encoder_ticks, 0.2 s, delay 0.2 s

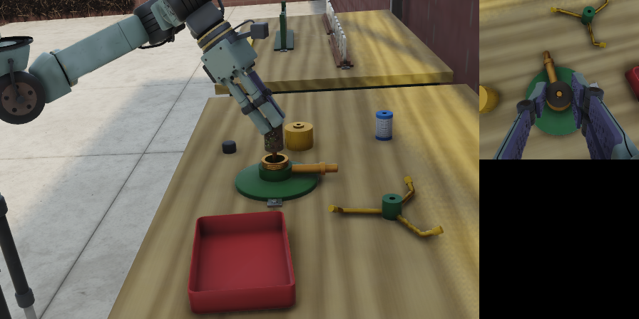R joints -17 104 71 110 98 83 -56, 653 -373 126, 42 -37 -83, -66 -75 0, 31. Torso joints 547. Base. Camera 339 -1166 431, 28 87 -41, 94 -34 -8
1858,3230,2856,3305,3162,2993,1414,31,547,0,0,2048

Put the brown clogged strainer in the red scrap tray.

1872,3277,2796,3244,3106,3037,1449,22,548,0,0,2048
